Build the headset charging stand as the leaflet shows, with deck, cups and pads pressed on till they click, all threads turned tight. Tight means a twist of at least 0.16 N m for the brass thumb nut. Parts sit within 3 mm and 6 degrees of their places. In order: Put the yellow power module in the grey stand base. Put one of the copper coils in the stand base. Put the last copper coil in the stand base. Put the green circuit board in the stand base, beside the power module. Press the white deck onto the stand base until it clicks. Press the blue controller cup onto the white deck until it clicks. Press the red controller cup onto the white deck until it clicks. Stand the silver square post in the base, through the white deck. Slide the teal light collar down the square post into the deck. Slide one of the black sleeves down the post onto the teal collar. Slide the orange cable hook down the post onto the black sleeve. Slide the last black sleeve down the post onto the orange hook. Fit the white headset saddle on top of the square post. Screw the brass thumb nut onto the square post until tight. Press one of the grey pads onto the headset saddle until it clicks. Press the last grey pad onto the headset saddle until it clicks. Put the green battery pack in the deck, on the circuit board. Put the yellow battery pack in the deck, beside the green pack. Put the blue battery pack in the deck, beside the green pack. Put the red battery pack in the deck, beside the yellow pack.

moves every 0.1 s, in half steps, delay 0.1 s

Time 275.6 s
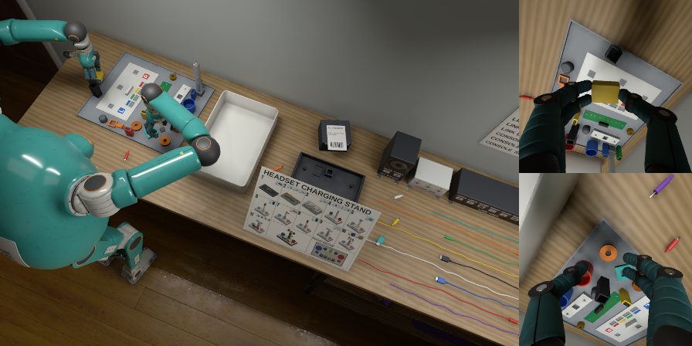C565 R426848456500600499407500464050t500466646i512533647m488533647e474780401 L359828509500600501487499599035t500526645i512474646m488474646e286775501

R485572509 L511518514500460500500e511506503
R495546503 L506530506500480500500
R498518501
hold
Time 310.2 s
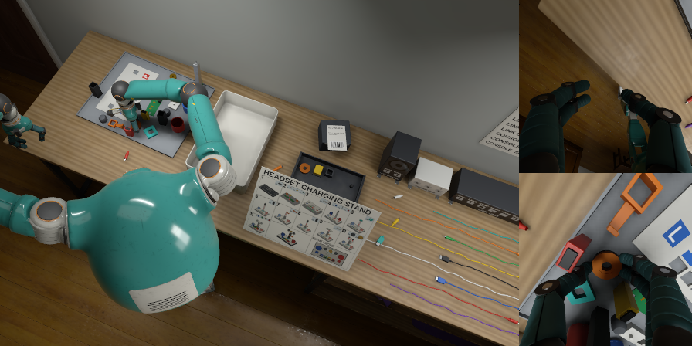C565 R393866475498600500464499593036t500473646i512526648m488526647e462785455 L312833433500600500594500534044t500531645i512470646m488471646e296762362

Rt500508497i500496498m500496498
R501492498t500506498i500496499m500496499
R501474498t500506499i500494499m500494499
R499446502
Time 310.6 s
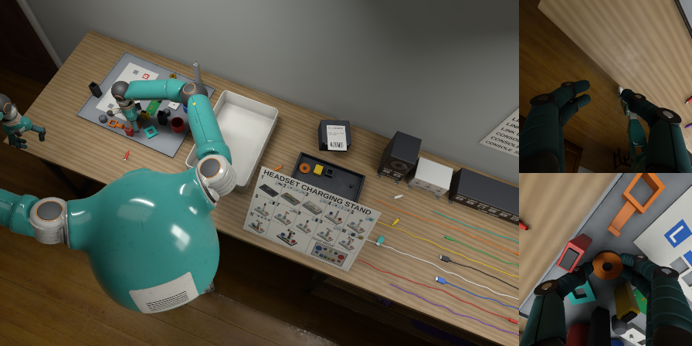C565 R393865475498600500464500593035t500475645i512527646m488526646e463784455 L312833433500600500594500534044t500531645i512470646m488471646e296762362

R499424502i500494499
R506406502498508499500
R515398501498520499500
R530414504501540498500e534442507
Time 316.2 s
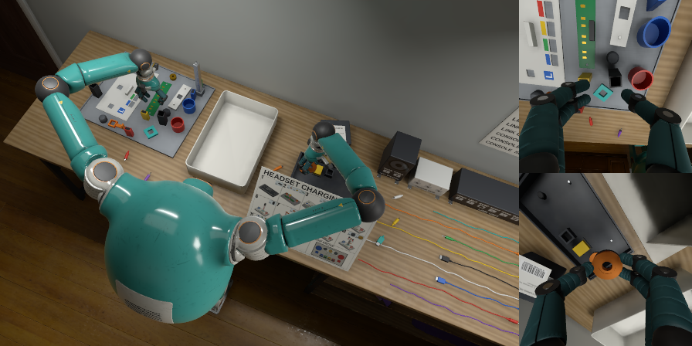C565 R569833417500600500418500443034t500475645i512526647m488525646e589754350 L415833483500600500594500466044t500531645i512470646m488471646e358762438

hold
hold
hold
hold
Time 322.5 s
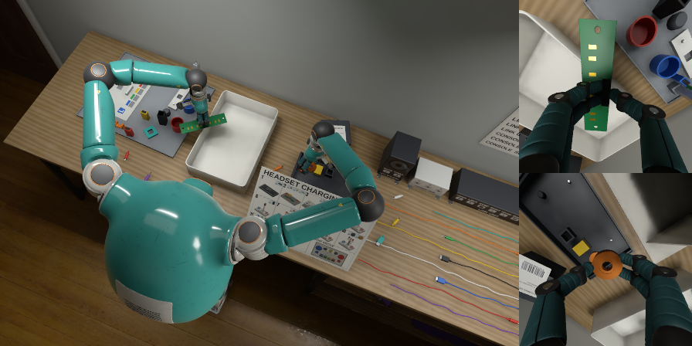C565 R569833417500600500418500443034t500475645i512526647m488525646e589754349 L464832464500600500467500595007t500513645i512489646m488489646e392759451

B499497502
B498493504
L502500499 B496488507
B495484510
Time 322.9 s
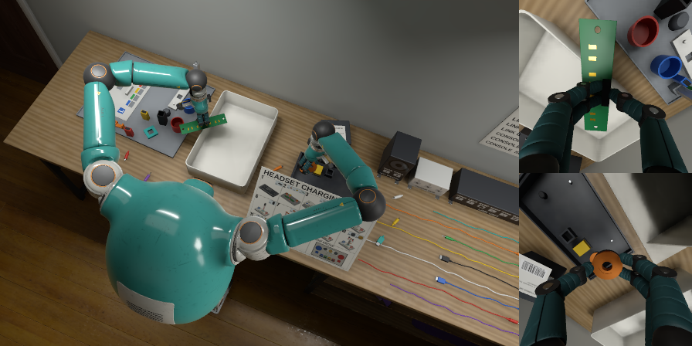C565 R570833417500600499418500442034t500475645i512526647m488525646e591754349 L464832463500600500466501594007t500513645i512489646m488489646e393759449

B495480512
B494477514
B493475515
B492472517
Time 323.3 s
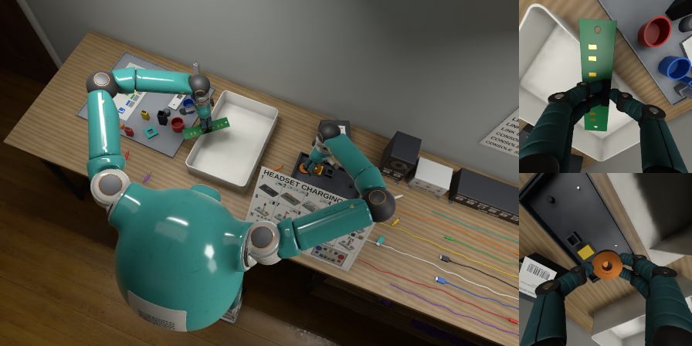C565 R575833416500600499421500439034t500475645i512526647m488525646e599754349 L468833457500600500463500593007t500513645i512489646m488489646e397759440

B491469519
B490466521
B490464522
B490463522
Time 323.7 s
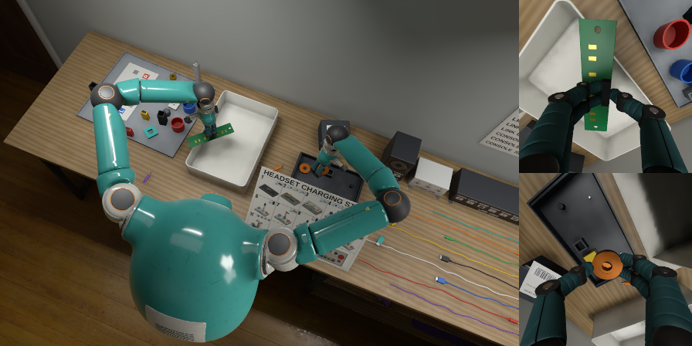C565 R582833414500600500425500434034t500475645i512526647m488525646e610754349 L472832449500600500457500590007t500513645i512489646m488489646e403759428

B490462523
B490462523
B489461524
B489462523
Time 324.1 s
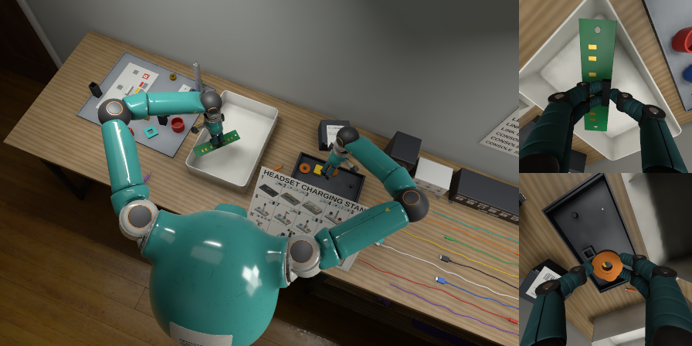C565 R590833413500600500429500429034t500475645i512526647m488525646e623754350 L479832440500600500451500587007t500513645i512489646m488489646e411759414

Rt500506498i500493498m500495499 B490462523
B490463522
B490464521
B491466521
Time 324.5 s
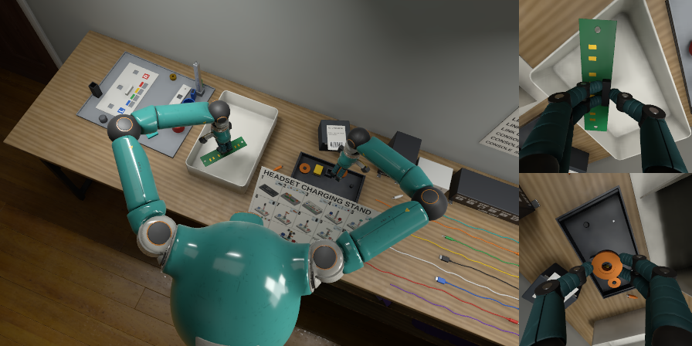C565 R599833412500600500434500425034t500474645i512526646m488525646e636754352 L486832432500600500445500584007t500513645i512489646m488489646e420759401

B492469519
B492471518
B492475515
B493477514
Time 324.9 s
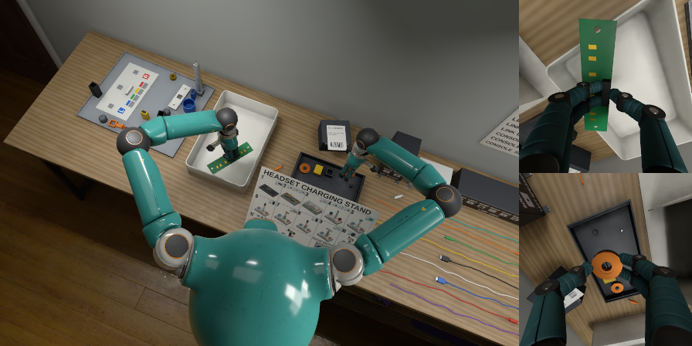C565 R605833412500600500438500421034t500474645i512526646m488525646e645754354 L491832425500600500441500580007t500513645i512489646m488489646e427759392

B495481512
B496485510
B497489507
B498492504
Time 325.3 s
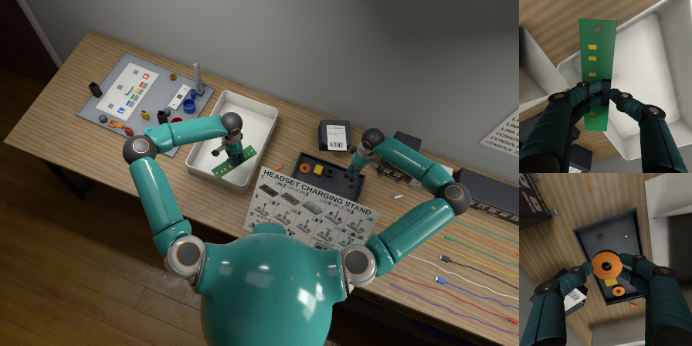C565 R609833413500600500441500419034t500474645i512526646m488525646e650754355 L494832422500600500438500579007t500513645i512489646m488489646e431759387

hold
hold
hold
hold
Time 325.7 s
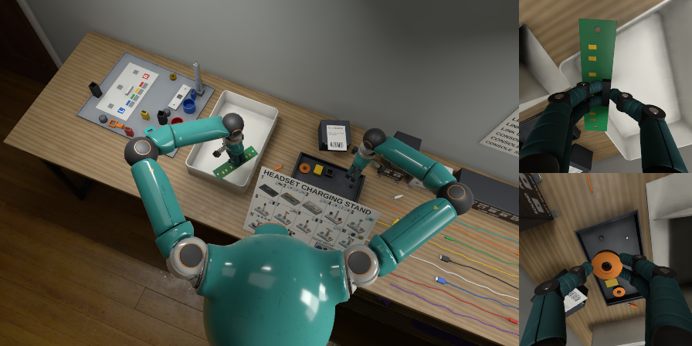C565 R609833413500600500441500419034t500474645i512526646m488525646e651754355 L495832422500600500438500578007t500513645i512489646m488489646e432759386

hold
hold
hold
hold
R506524500500500498500
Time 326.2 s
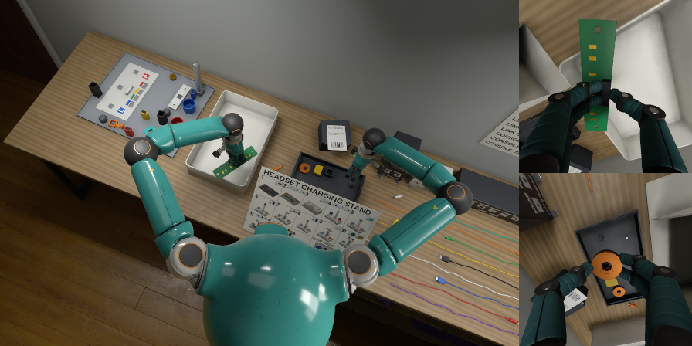C565 R609833413500600500441500419034t500474645i512526646m488525646e651754355 L495832422500600500438500578007t500513645i512489646m488489646e432759386

R514552500
R520582501500500496500
R520594501502500496500
R514586500502500496500
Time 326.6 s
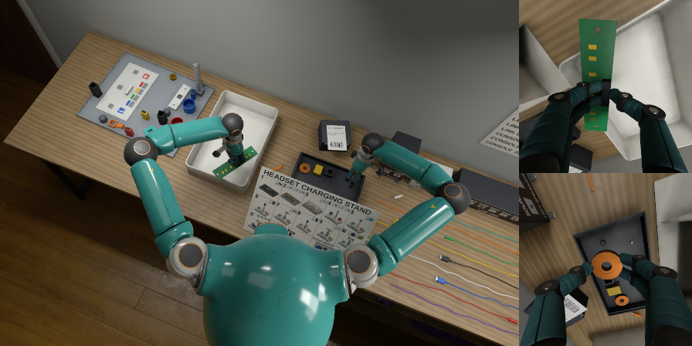C565 R613846413503600499441501419034t500474645i512526646m488525646e651760358 L495832422500600500438500578007t500513645i512489646m488489646e432759386

R508566500t500509498i500493498m500495499
R504534500t500510497i500492498m500494498
Rt500509498
Rt500507498i500494499m500496499
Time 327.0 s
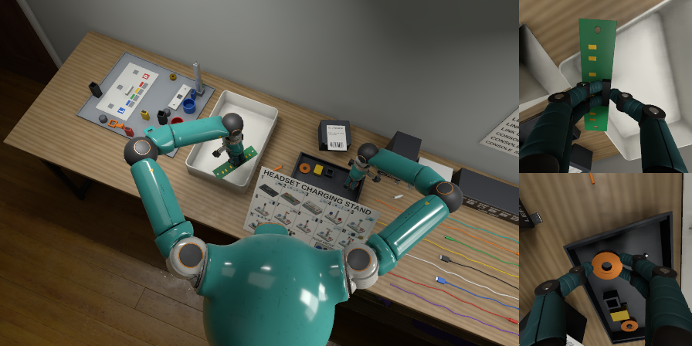C565 R614858413504600500441503419033t500475645i512526646m488524646e650765360 L495832422500600500438500578007t500513645i512489646m488489646e432759386

hold
R500502500 Lt500485493m500511496
R502508500504500500500
R504516498506500500500e502500498
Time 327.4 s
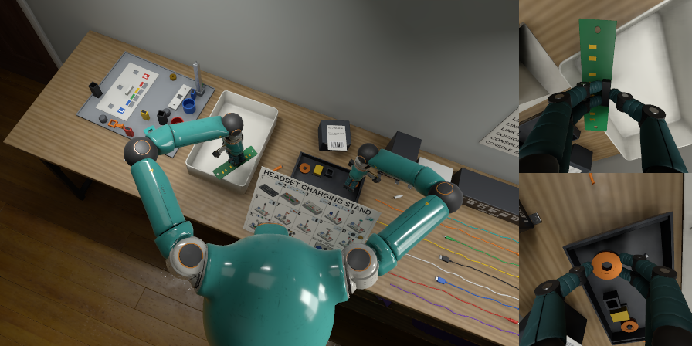C565 R614858413504600501441503419034t500474645i512526647m488525646e651765360 L495832422500600500438500578007t500513645i512489646m488489646e432759386

R504518498
R500516500
R500510500
hold
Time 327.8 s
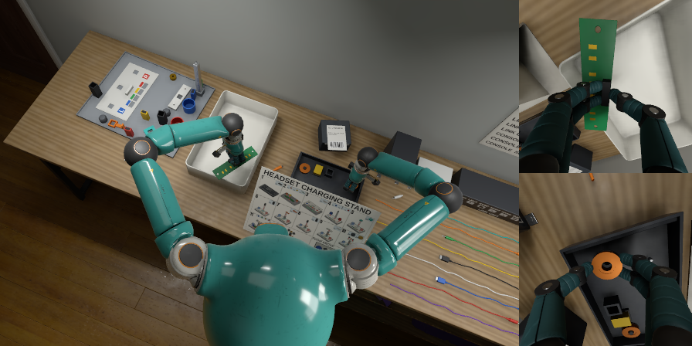C565 R615862413504600503441505419034t500474645i512526647m488525646e651765360 L495832422500600500438500578007t500513645i512489646m488489646e432759386

hold
R500502500
R500504500
R500506500
R500510500
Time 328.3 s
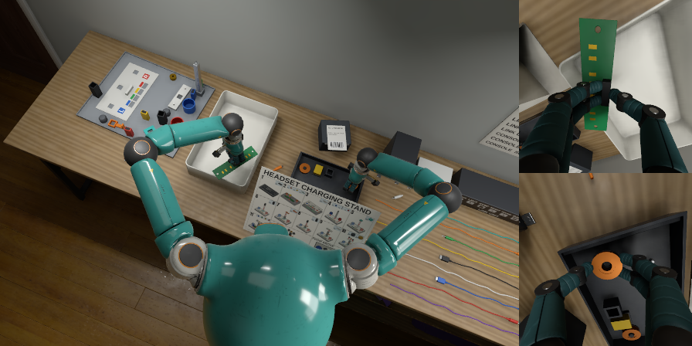C565 R615862413504600503441505419034t500474645i512526647m488525646e650766360 L495832422500600500438500578007t500513645i512489646m488489646e432759386

R500512500
R500512500
hold
R500502500
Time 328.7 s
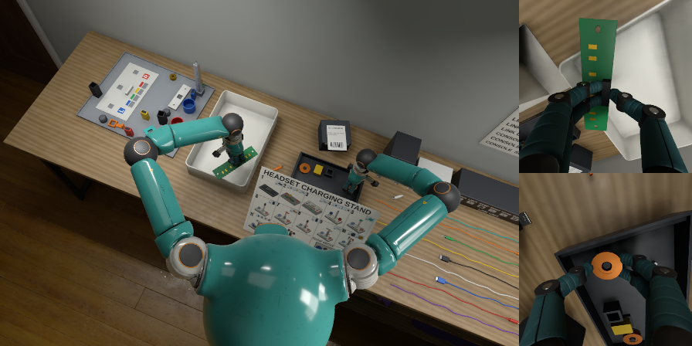C565 R615865413504600503441505419034t500474645i512526647m488525646e650767361 L495832422500600500438500578007t500513645i512489646m488489646e432759386

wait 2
Rt500504499i500497499m500498499
Rt500501500i500499500m500499500
Rt500498500i500502500m500501500
Rt500497500i500503500m500503500
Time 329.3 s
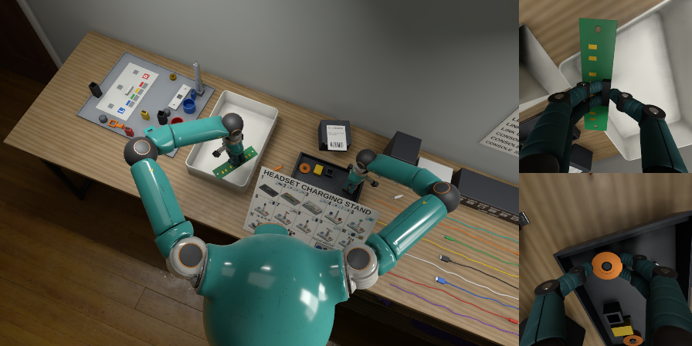C565 R615865413504600503441505419036t500473646i512527647m488525646e650767361 L495832422500600500438500578007t500513645i512489646m488489646e432759386

Rt500496500i500504500m500504500
Rt500496500i500504500m500505500
hold
Rt500498500i500501500
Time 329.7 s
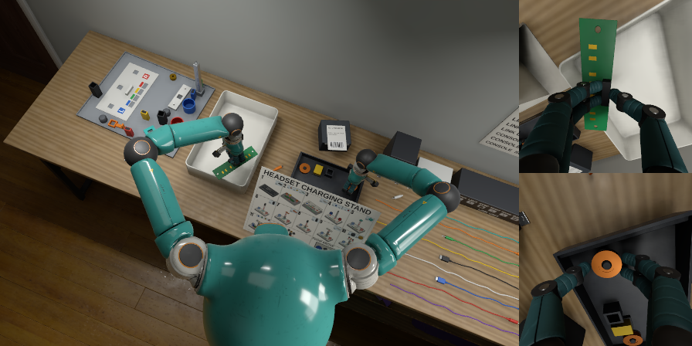C565 R615865413504600503441505419045t500469646i512531647m488530646e650767361 L495832422500600500438500578007t500513645i512489646m488489646e432759386

R500492500
R500476500t500499500
R498454502502500502500
R494436504502498504500
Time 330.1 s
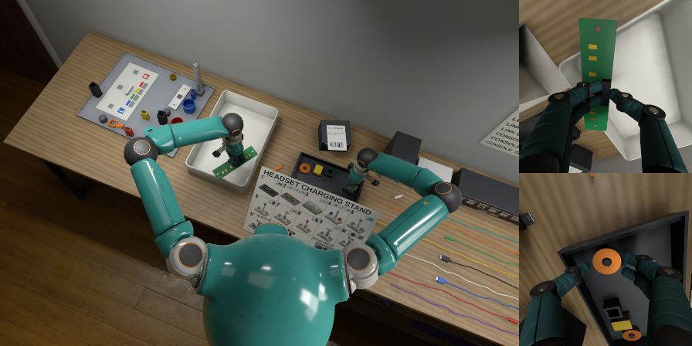C565 R615860413504600504441505419046t500468645i512531647m488531646e651765359 L495832422500600500438500578007t500513645i512489646m488489646e432759386

R488414508502496508500
R482394512504496512500e509460472
R478384515504494514500e507458472
R476380517506494516500e505462474
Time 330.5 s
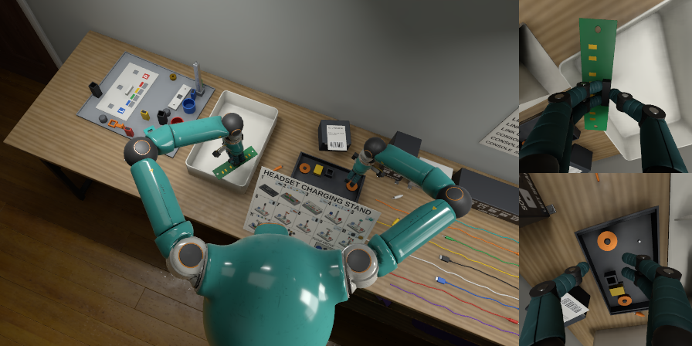C565 R611838415496600507443503418046t500468645i512531647m488531646e653757353 L495832422500600500438500578007t500513645i512489646m488489646e432759386

R476380517506494516500e503468478
R476378517506494516500e500468484
R476380517506494516500e498470488
R476382517506494516500e494474492
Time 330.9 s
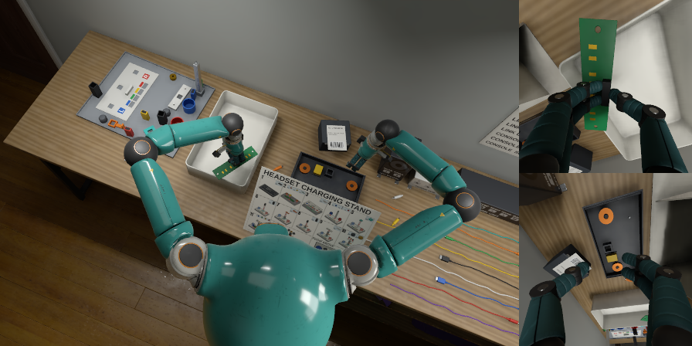C565 R606812419484598512447501415046t500468645i512531647m488531646e654750349 L495832422500600500438500578007t500513645i512489646m488489646e432759386

R476382517506494516500
R476388517506494514500
R480418515506494512500
R486468510504496510500
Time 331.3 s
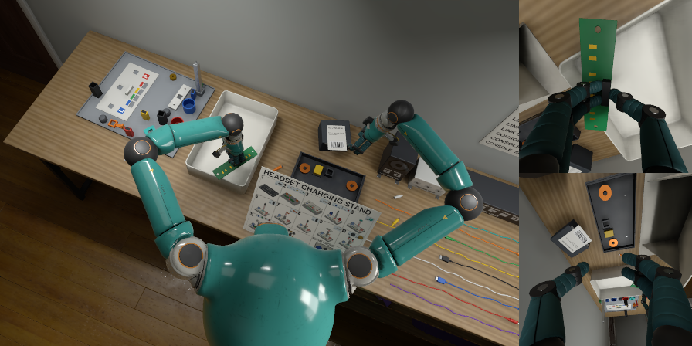C565 R600788422473595516451501413046t500468645i512531647m488531646e652745349 L495832422500600500438500578007t500513645i512489646m488489646e432759386

R492502506
hold
hold
hold
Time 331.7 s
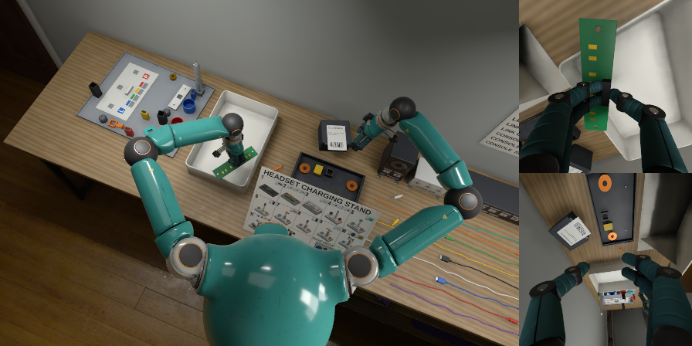C565 R599789423471594516451500413046t500468645i512531647m488531646e652746350 L495832422500600500438500578007t500513645i512489646m488489646e432759386

hold
B500502495
B499505487
B498510477
R498498498 B498514468
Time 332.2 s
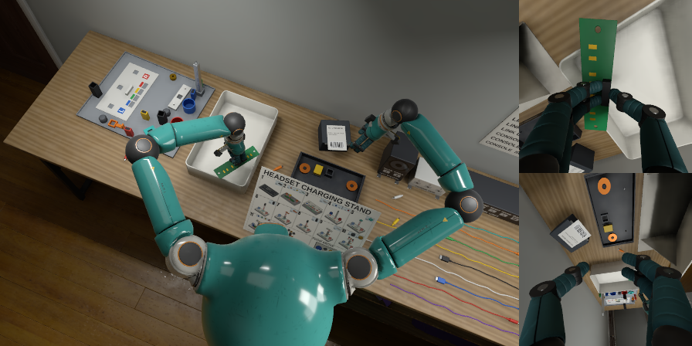C565 R602789420471594517448500414046t500468645i512531647m488531646e651746345 L497832423500600500441500581007t500513645i512489646m488489646e433759389

B498517459
B497520451
B497523444
B497526438
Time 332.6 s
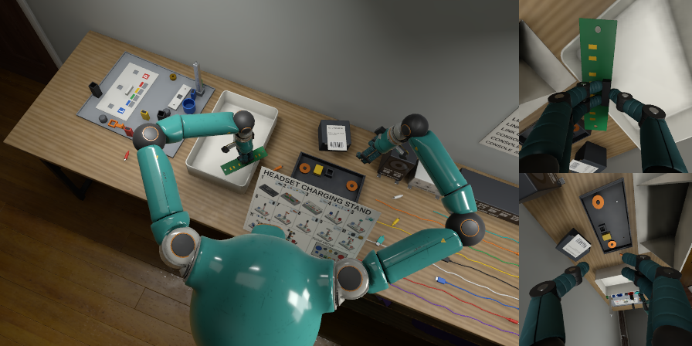C565 R609789408474594521437500423046t500468645i512531647m488531646e648746326 L506832425500600500453500588007t500513645i512489646m488489646e438759401

B496529431
B496531426
B496532422
B496533420
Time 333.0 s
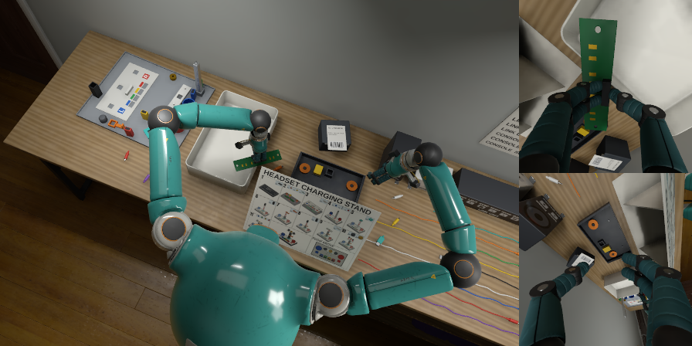C565 R617788386479594527421500438046t500468645i512531647m488531646e637746298 L520832426500600500473500596007t500513645i512489646m488489646e449759417

B496534418
B497534419
B497534419
B496533421
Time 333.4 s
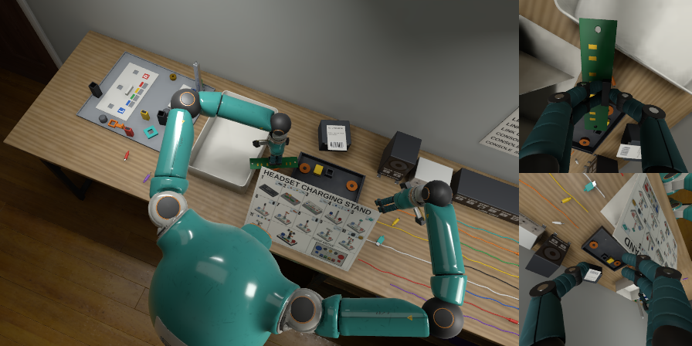C565 R620788361486594531409500459046t500468645i512531647m488531646e618746271 L536832423500600500498500600007t500513645i512489646m488489646e465759432

B496532424
B497530428
B497528433
B497526438
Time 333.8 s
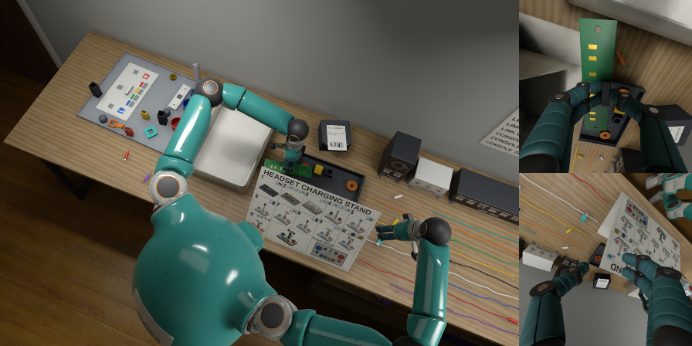C565 R618788338494594533402500481046t500468645i512531647m488531646e596746251 L550832417500600500520500598007t500513645i512489646m488489646e482759442

B497522446
B497519453
B497516461
B498512470
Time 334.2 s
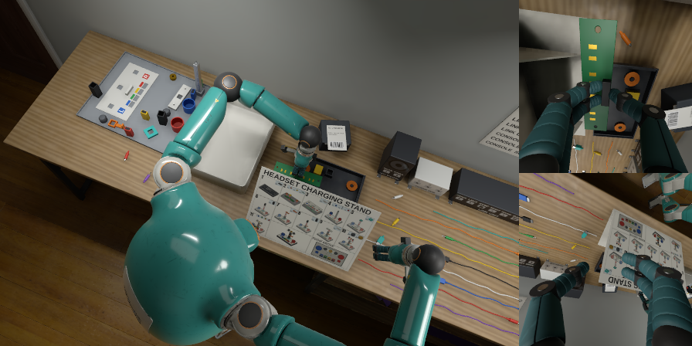C565 R614789324498594534400500495046t500468645i512531647m488531646e579746240 L558832412500600500534500594007t500513645i512489646m488489646e494759446

B499509479
B499505488
hold
hold
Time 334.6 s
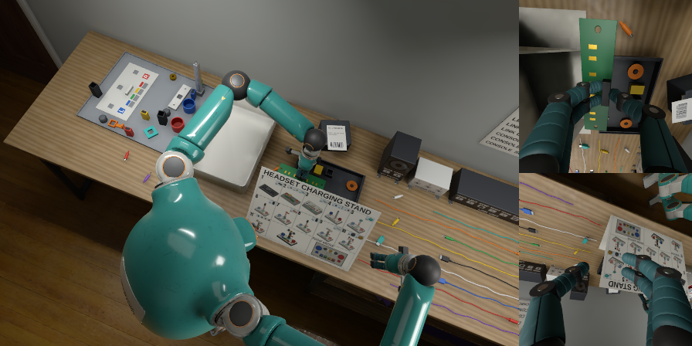C565 R612789320500594534400500499046t500468645i512531647m488531646e574746238 L560832410500600500538500593007t500513645i512489646m488489646e498759447

hold
hold
hold
hold
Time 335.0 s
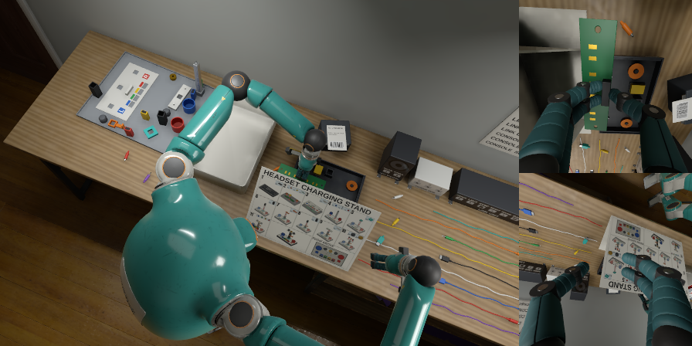C565 R612789320500594534400500499046t500468645i512531647m488531646e574746238 L560832410500600500538500593007t500513645i512489646m488489646e498759447

hold
L521514500
L544530498
L568546495499498502500
L585556493
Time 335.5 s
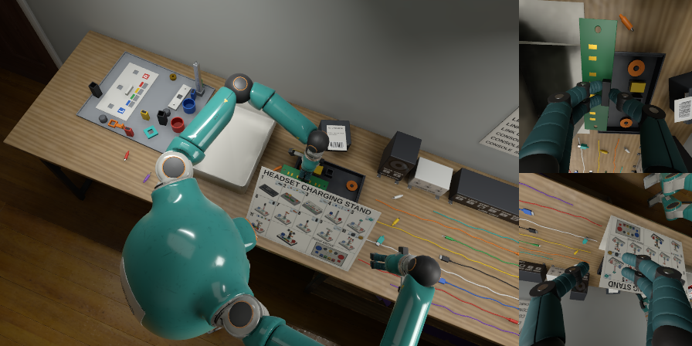C565 R612789320500594534400500499046t500468645i512531647m488531646e574746238 L566837410500600499537501593007t500513645i512489646m488489646e505763443

L590566493499498502500
L584568495
L556564496
L528556499
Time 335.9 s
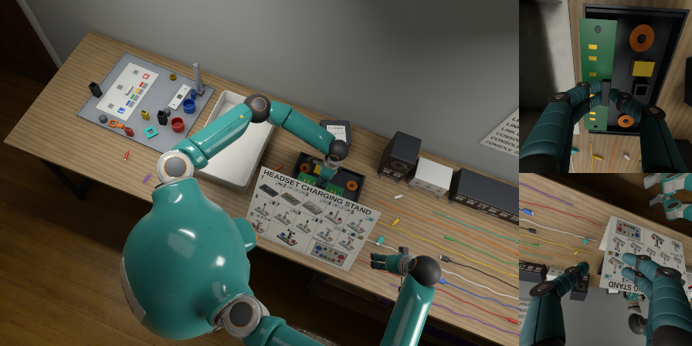C565 R612789320500594534400500499046t500468645i512531647m488531646e574746238 L584850409498600498536503593007t500513645i512489646m488489646e518775431

L508532502499498497500
L502510501
hold
hold
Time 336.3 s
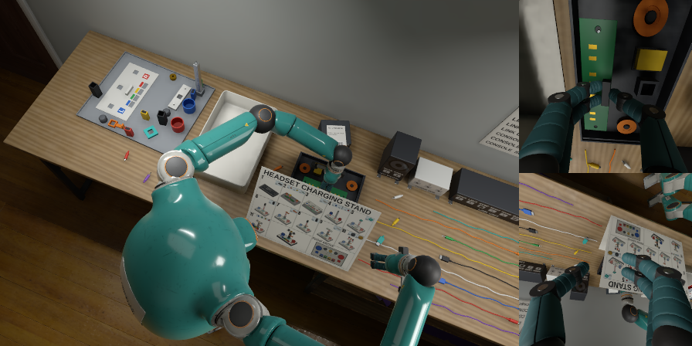C565 R612788320500594534400500499046t500468645i512531647m488531646e574746238 L586856409499600498535503594007t500513645i512489646m488489646e519778430

L498510499
L498520499499500502500
L498524499
L498520499
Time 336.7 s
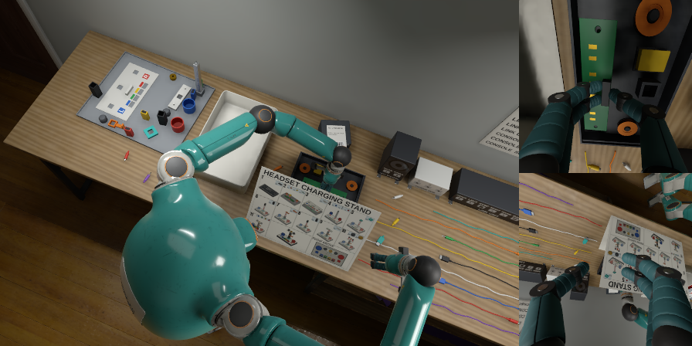C565 R612789320500594534400500499046t500468645i512531647m488531646e574746238 L586859409498600497535503594007t500513645i512489646m488489646e519780429

hold
L500504500
L500500500
hold
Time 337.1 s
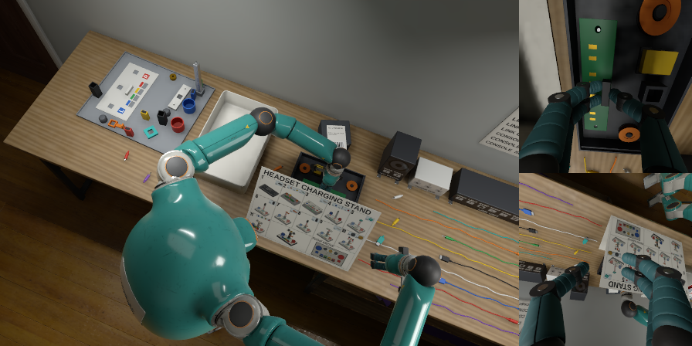C565 R612789320500594534400500499046t500468645i512531647m488531646e574746238 L586861409498600497535503593007t500513645i512489646m488489646e519781429

hold
L501500503497498501500
L500502504m500512495
L499508502
L498510499
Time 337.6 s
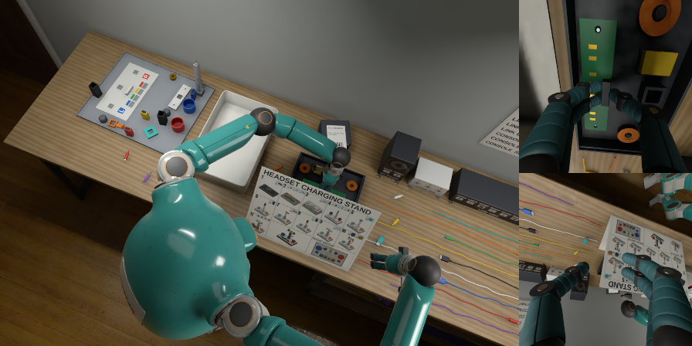C565 R612789320500594534400500499046t500468645i512531647m488531646e574746238 L586861409498600496535504594007t500513645i512489646m488489646e519782429

L498512499
L500510500
L500506500
L500502500
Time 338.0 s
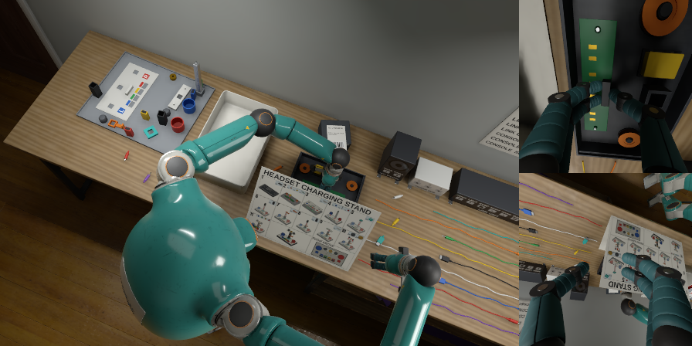C565 R612789320500594534400500499046t500468645i512531647m488531646e574746238 L586864409498600496535505594007t500513645i512489646m488489646e519783429

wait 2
Lt500492497i500506498m500506498
Lt500501500i500501500m500501500
Lt500502500i500499500m500499500
Lt500502500i500497500m500497500
Lt500503500i500496500m500496500
hold
